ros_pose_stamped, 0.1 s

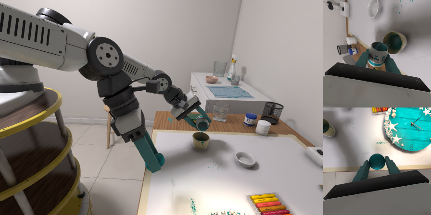R 730 -232 889, 42 -6 -91, 18 -97 14, 51. L 910 41 841, 69 16 -71, -72 0 -70, 47. Camera 762 -544 1178, -4 91 -42, 100 5 2
right_pose: {position: {x: 0.7300, y: -0.2323, z: 0.8891}, orientation: {x: 0.971, y: 0.104, z: 0.209, w: 0.052}}
right_gripper: {position: 0.0507}
left_pose: {position: {x: 0.9101, y: 0.0412, z: 0.8407}, orientation: {x: -0.674, y: 0.632, z: -0.212, w: 0.319}}
left_gripper: {position: 0.0466}

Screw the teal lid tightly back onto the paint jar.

right_gripper: {position: 0.0408}
left_pose: {position: {x: 0.9106, y: 0.0419, z: 0.8398}, orientation: {x: -0.685, y: 0.625, z: -0.233, w: 0.294}}
left_gripper: {position: 0.0373}
